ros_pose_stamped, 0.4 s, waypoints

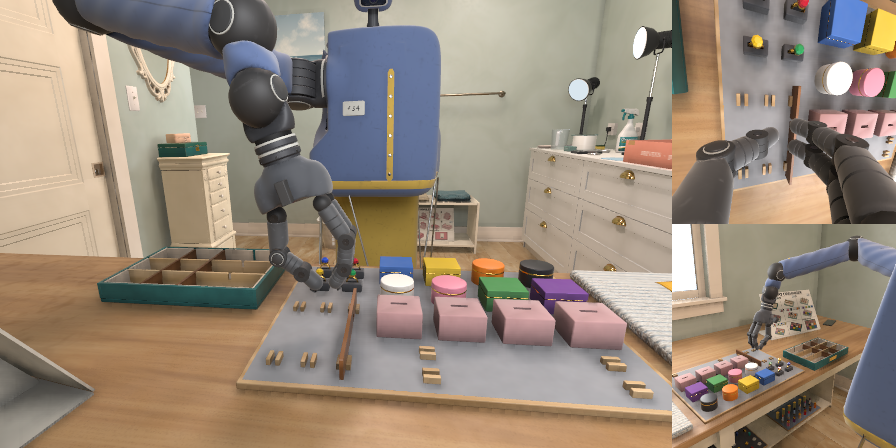R 753 -36 849, -2 30 -95, -2 95 31, 12, tips 0 -18 177, 15 17 178, -15 17 178. Base. Camera 1246 64 1059, -95 -16 -26, -15 99 -2
pose: {position: {x: 0.7525, y: -0.0356, z: 0.8494}, orientation: {x: 0.013, y: -0.988, z: -0.154, w: 0.006}}
gripper: {position: 0.0123}
thumb: {thumb_x: 0.0000, thumb_y: -0.0181, thumb_z: 0.1767}
index: {index_x: 0.0152, index_y: 0.0167, index_z: 0.1781}
middle: {middle_x: -0.0152, middle_y: 0.0167, middle_z: 0.1782}
base: {forward: 0.0000, left: 0.0000, turn_left: 0.000}

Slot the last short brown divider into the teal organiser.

pose: {position: {x: 0.7734, y: 0.0034, z: 0.8440}, orientation: {x: 0.015, y: -0.985, z: -0.174, w: 0.002}}
gripper: {position: 0.0122}
thumb: {thumb_x: 0.0000, thumb_y: -0.0180, thumb_z: 0.1768}
index: {index_x: 0.0152, index_y: 0.0172, index_z: 0.1782}
middle: {middle_x: -0.0152, middle_y: 0.0166, middle_z: 0.1782}
